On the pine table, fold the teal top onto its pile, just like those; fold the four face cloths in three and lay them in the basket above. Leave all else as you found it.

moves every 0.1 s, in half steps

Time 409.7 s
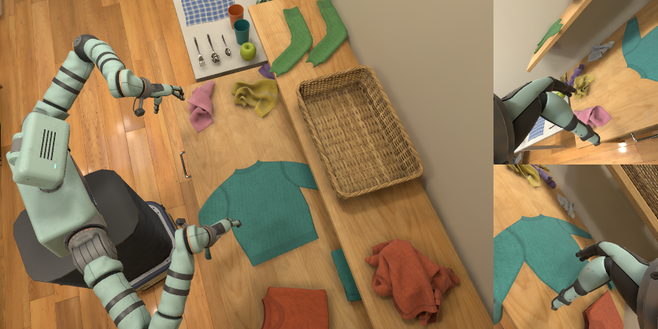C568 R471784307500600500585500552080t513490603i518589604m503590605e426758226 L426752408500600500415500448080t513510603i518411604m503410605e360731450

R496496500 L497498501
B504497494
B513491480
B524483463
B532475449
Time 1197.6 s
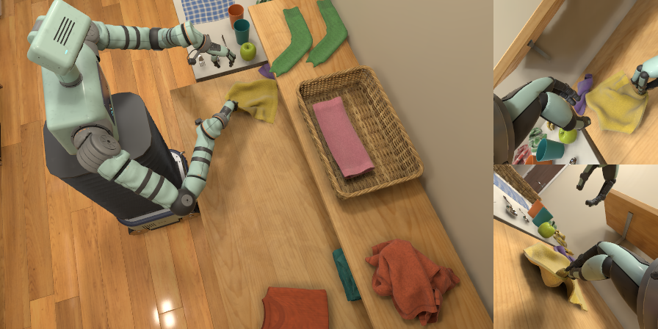C568 R476812439530585544547447570000t513539604i519544606m505539604e435782331 L469779468510599501401510492034t513484605i518437605m504437605e398783506

R493502492497506503500
R488508483494514504500
R485510480495518502500
R484510477496520505500
R481510474496522505500
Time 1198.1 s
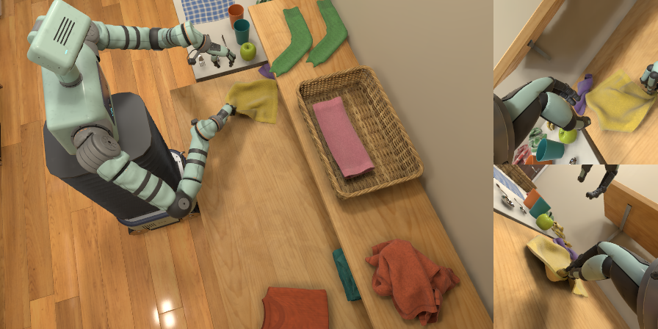C568 R474815434532587537557451566000t513539604i519544606m505539604e430787330 L469779468510599501401510492034t513484605i518437605m504437605e398783506

R479512473494522504500
R479510473494524504500
R478510472495526506500
R476508471495526506500e471526502
R476506471496526505500
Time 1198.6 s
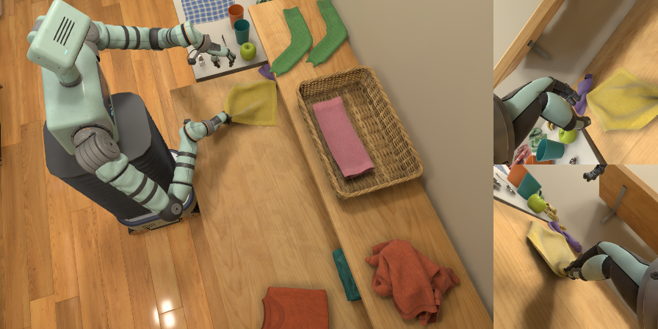C568 R469818427534590527572457554000t513539604i519544606m505539604e421795329 L469779468510599501401510492034t513484605i518437605m504437605e398783506

R476506471497526503500
R475506473497524503500
R477504474496522505500
R479502475498522504500
R481502480499520502500
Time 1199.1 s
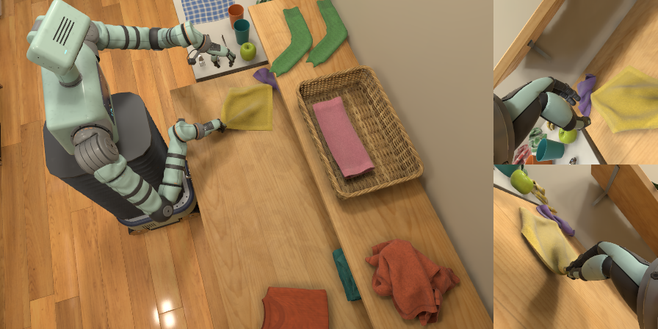C568 R463820418536592516585461536000t513539604i519544606m505539604e411803331 L469779468510599501401510492034t513484605i518437605m504437605e398783506

R482500483499518502500
R490498489
R495498496497504501500
hold
hold
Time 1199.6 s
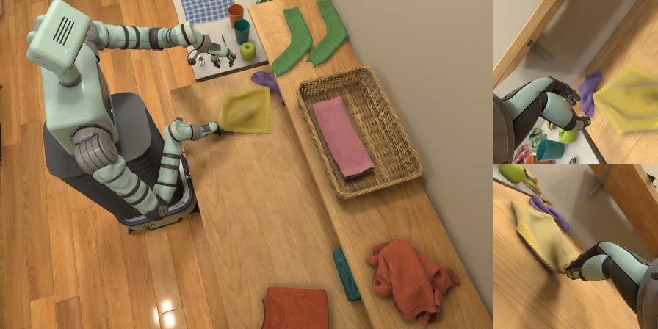C568 R460821415535593511588463529000t513539604i519544606m505539604e406806333 L469779468510599501401510492034t513484605i518437605m504437605e398783506

hold
R497496501
B500499500
B501494500
B502485500
B503474500
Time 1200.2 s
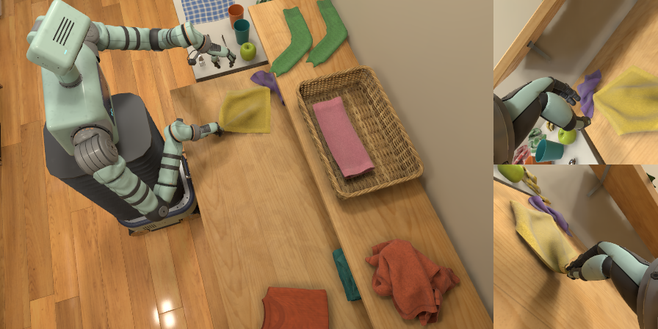C568 R461821414536593511588463529000t513539604i519544606m505539604e407806330 L470779467510599500401510492034t513484605i518437605m504437605e399783503

B503465500
B504457500
B505450499
B506444499
B507438500
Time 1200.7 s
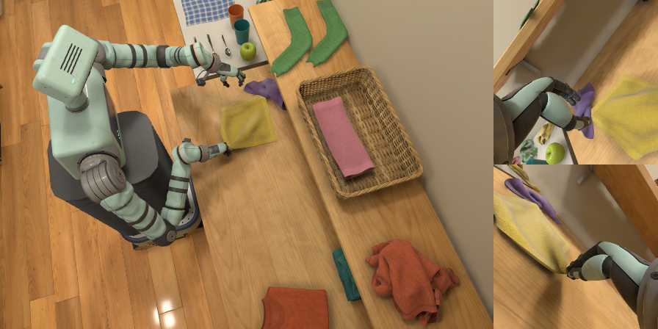C568 R471821390536593511588463529000t513539604i519544606m505539604e417806307 L479779442510599501401510492034t513484605i518437605m504437605e409783480

B507435500
B507434500
B507433499
B507434499
B506436500
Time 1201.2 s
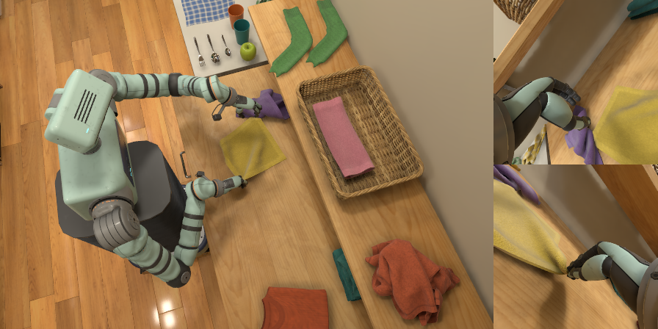C568 R485821355536593511588463529000t513539604i519544606m505539604e431806273 L494779408510599501401510492034t513484605i518437605m504437605e423783446

B506440500
B506445499
B505451499
B504459500
B503468500
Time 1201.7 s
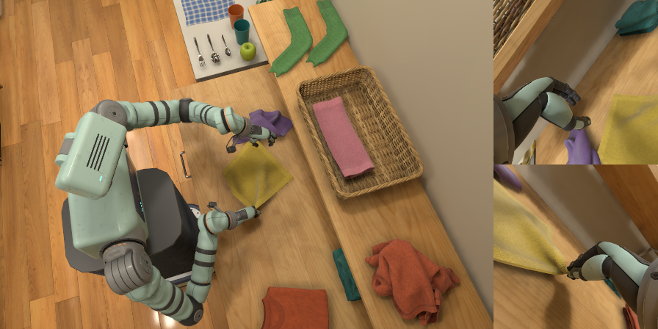C568 R497821328535593512588463528000t513539604i519544606m505539604e442806246 L505779380510599501401510492034t513484605i518437605m504437605e434783419

B503476500
B502486500
hold
hold
hold
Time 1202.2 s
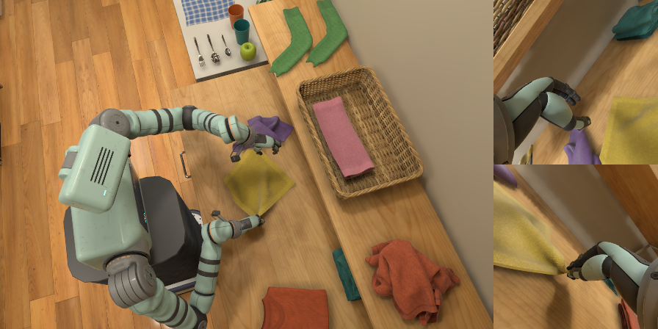C568 R499821322536593511588463529000t513539604i519544606m505539604e444806240 L508780375510599501401510492034t513484605i518437605m504437605e437783413

hold
hold
hold
hold
hold
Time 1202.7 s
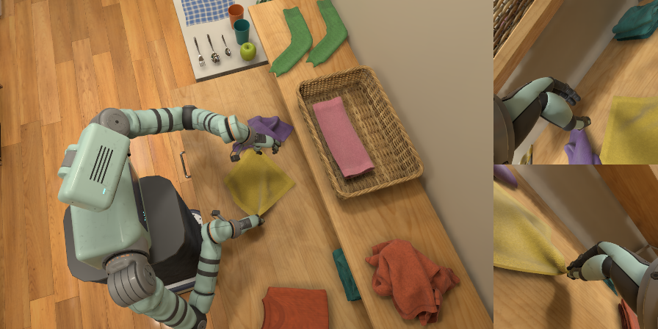C568 R499821322536593511588463528000t513539604i519544606m505539604e444806240 L508779375510599501401510492034t513484605i518437605m504437605e437783413

L506512496500510500500
L516526490499520502500i500501500m500501500
L519534487501526503500
L520538485501528503500
L523542484499528502500
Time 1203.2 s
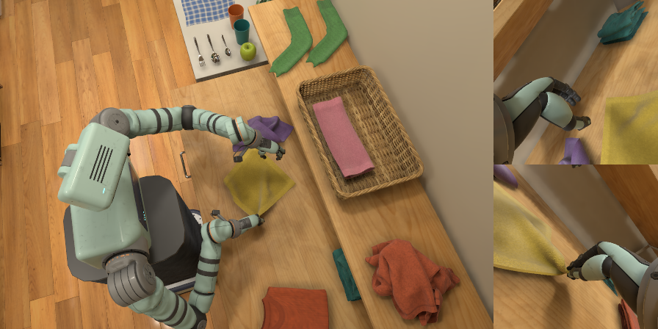C568 R499821322536593511588463529000t513539604i519544606m505539604e444806240 L512787372508600500401508510033t513484605i518438605m504438605e436784413

L523544484499528502500
L522546486499528502500
L521546488501526503500
L521546488501524503500
L521548488501524503500
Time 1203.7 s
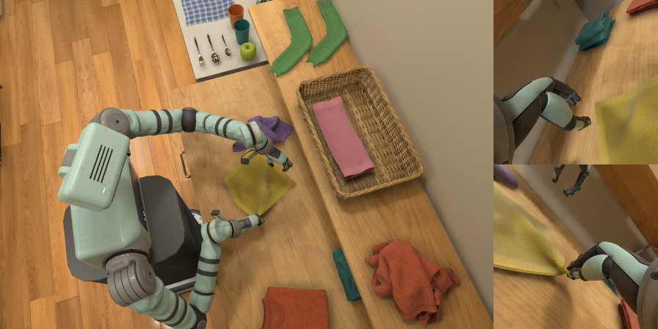C568 R499821322536593511588463529000t513539604i519544606m505539604e444806240 L519801368505600498406505535033t513484605i518438605m504438605e436785411

L518548489500522500500
L518546490500520500500
L515542491501518503500
L512540492501516503500
L511538494502514501500
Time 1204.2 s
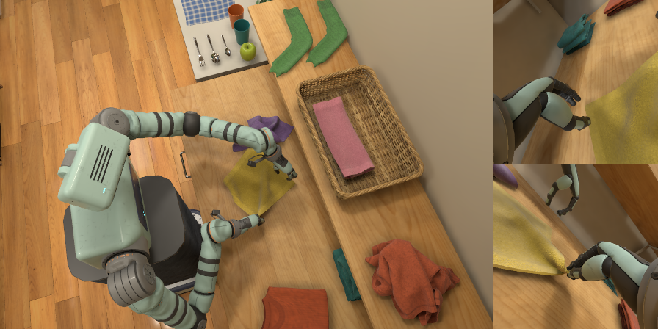C568 R499821322536593511588463529000t513539604i519544606m505539604e444806240 L524814365502600498415502552033t513484605i518438605m504438605e438786407

L511534494500512500500
L509530495500508500500
L505524498500506500500
L503512499
hold
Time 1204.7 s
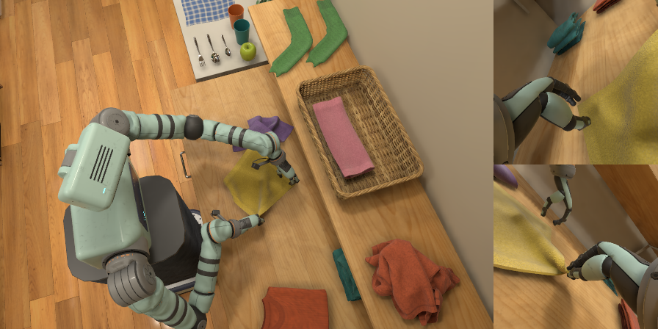C568 R499821322536593511588463529000t513539604i519544606m505539604e444806240 L527822364501600498419502558033t513484605i518438605m504438605e439786403

hold
hold
L498504499
L498510499
L498512499
